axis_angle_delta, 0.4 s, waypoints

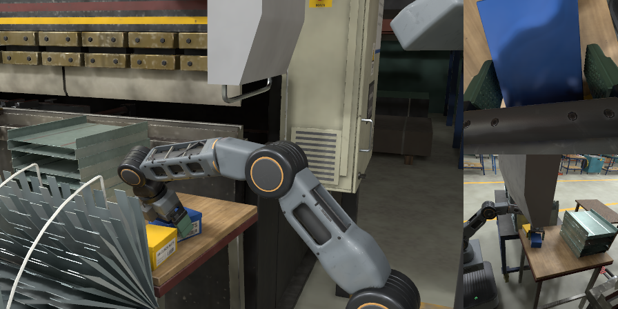R 572 -167 780, -18 -47 -87, -93 37 0, 94. Camera 40 834 1225, 34 -91 -23, -94 -35 1

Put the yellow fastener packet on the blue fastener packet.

position: 0.1 1.9 5.9; rotation: 0.92 -0.21 0.32 9.6
